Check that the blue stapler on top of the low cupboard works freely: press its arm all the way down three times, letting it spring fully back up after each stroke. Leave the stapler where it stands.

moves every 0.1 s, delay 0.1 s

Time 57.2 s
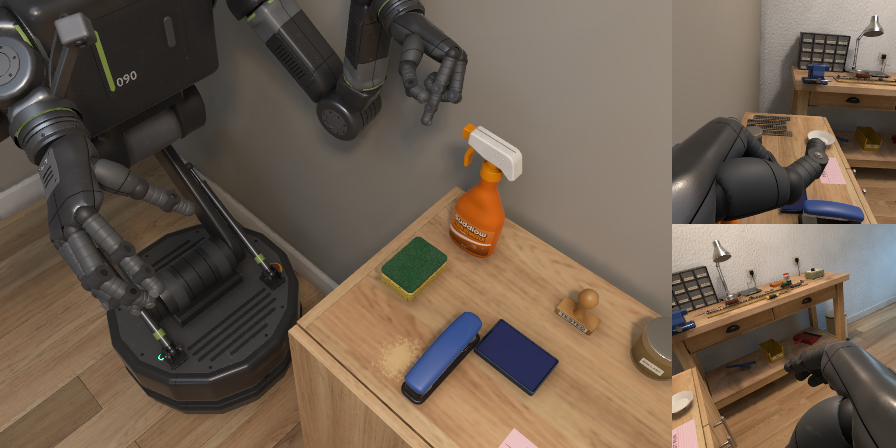C551 R459607332576562483493482402096t515488623i521606624m504606625r487607622l472604602e358609332 L528619394486568428414528542000t565440603i517449626m506457575r490460566l478462560e505669460

L500498502t507499495
L500498503t507498495
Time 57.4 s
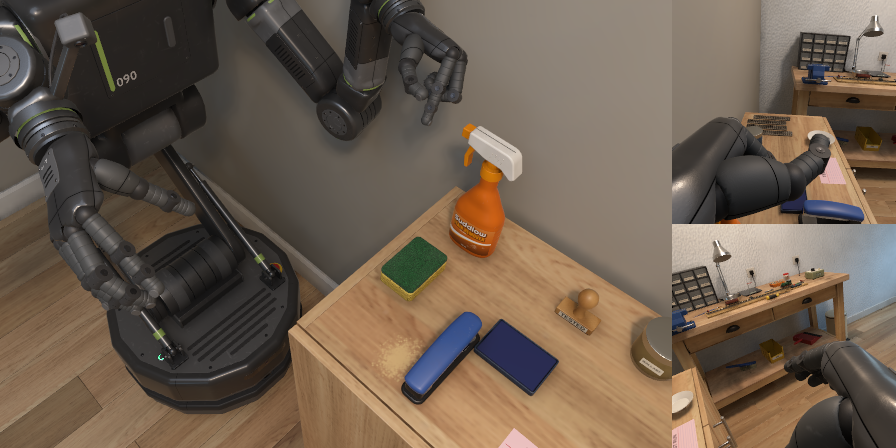C551 R459607332576562483493482402096t515488623i521606624m504606625r487607622l472604602e358609332 L528619394486568428414528542000t570440601i517449626m506457575r490460566l478462560e505669460

Lt506498494
Lt506497494
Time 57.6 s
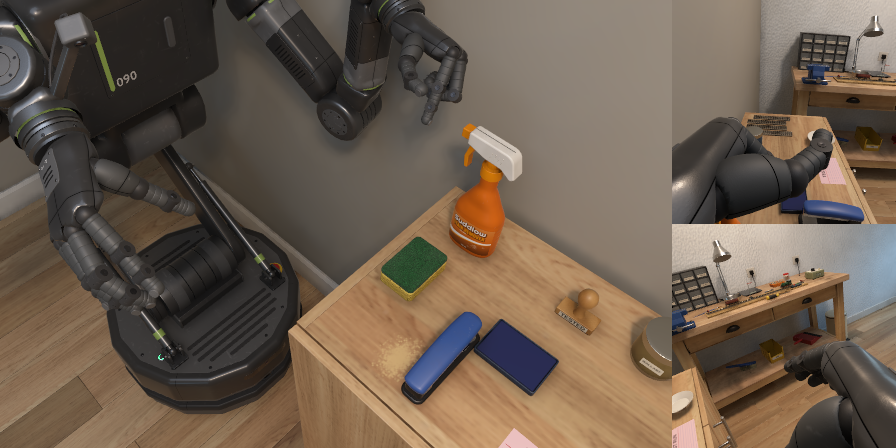C551 R459607332576562483493482402096t515488623i521606624m504606625r487607622l472604602e358609332 L528619394486568428414528542000t574438597i517449626m506457575r490460566l478462560e505668460

Lt506497494
Lt505497494
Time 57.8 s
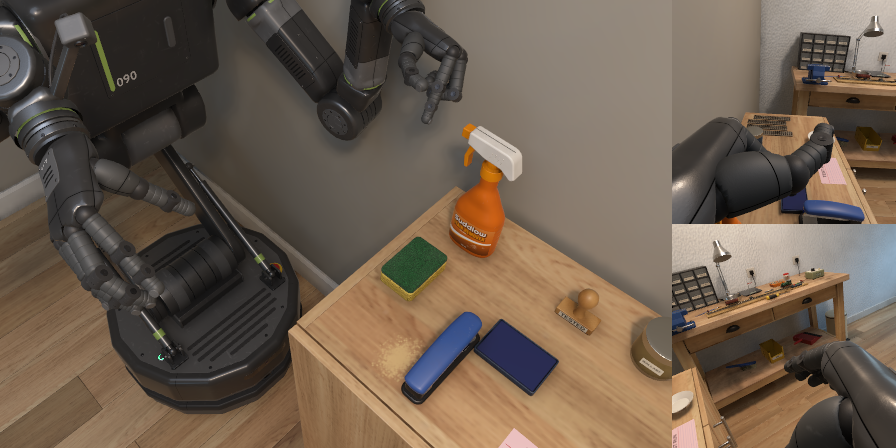C551 R459607332576562483493482402096t515488623i521606624m504606625r487607622l472604602e358609332 L528619394486568428414528542000t578437593i517449626m506457575r490460566l478462560e505668460

L500500499500500499500
L501506488501499496500e505501511
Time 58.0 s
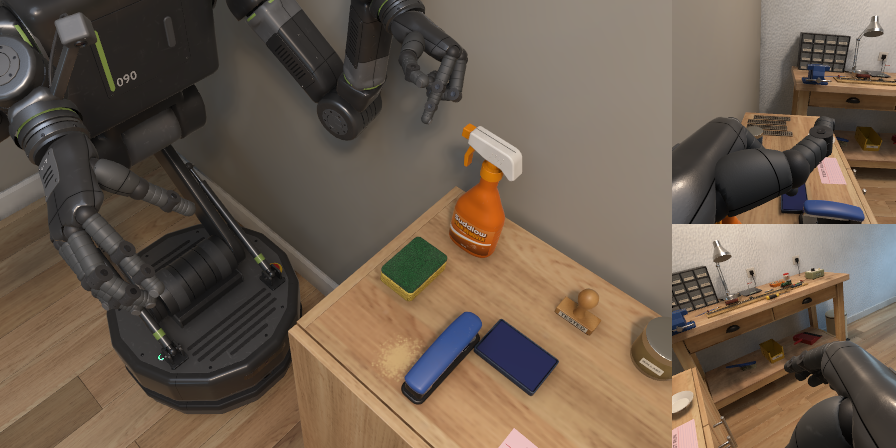C551 R459607332576562483493482402096t515488623i521606624m504606625r487607622l472604602e358609332 L528619394486568428414528542000t581435590i517449626m506457575r490460566l478462560e505668460

L504515475502499492500e504504514
L506525462504498487500
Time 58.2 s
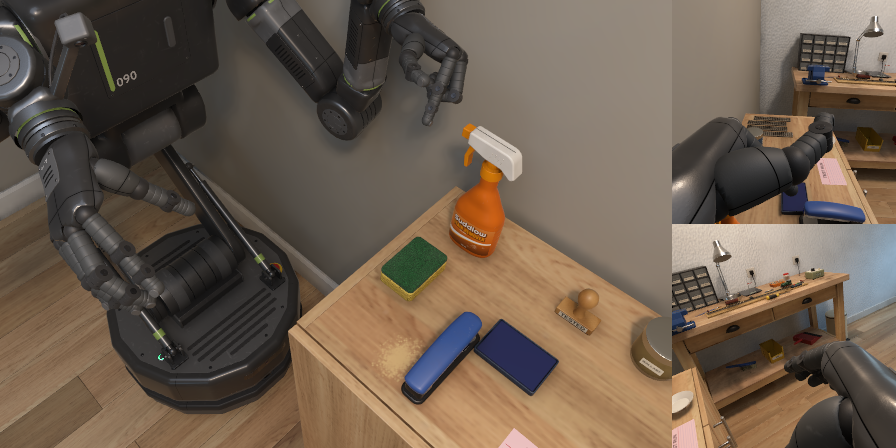C551 R459607332576562483493482402096t515488623i521606624m504606625r487607622l472604602e358609332 L529620391489569428414530542000t582434588i517449626m506457575r490460566l478462560e507669463

L508530455504498484500e493508503
L508532453505498482500e497505505
